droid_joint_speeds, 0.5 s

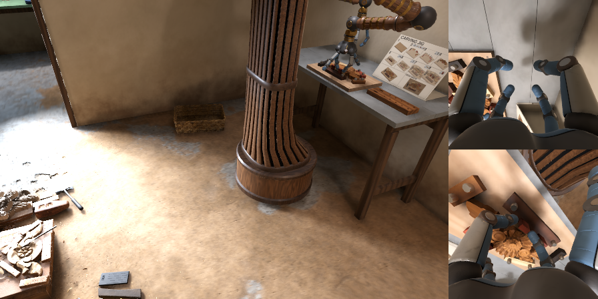R joints 35 70 -123 128 54 -77 11, 385 -47 79, -2 3 -100, -2 100 3, 38, tips 0 -29 179, 141 0 161, 0 29 179, -142 0 161. L joints 44 71 -99 95 70 -83 -80, 687 194 142, 0 0 -100, 70 71 0, 67, tips 0 43 179, 43 0 179, 0 -44 179, -44 0 179. Torso joints 464. Base. Camera -1059 -1568 808, 31 75 -58, 93 -37 1

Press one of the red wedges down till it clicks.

[-0.03, 0.02, 0.05, 0.05, 0.01, -0.09, 0.09, 0.80, 0.000, 0.000, 0.000, 0.002, 0.000, -0.003, 0.000, 0.000, 0.000, -0.005, 0.000, -0.003, 0.00, 0.00, 0.00, 0.00, 0.00, 0.00, 0.00, 0.66, 0.000, 0.000, 0.000, 0.000, 0.000, 0.000, 0.000, 0.000, 0.000, 0.000, 0.000, 0.000, 0.000, 0.000, 0.000, 0.000]
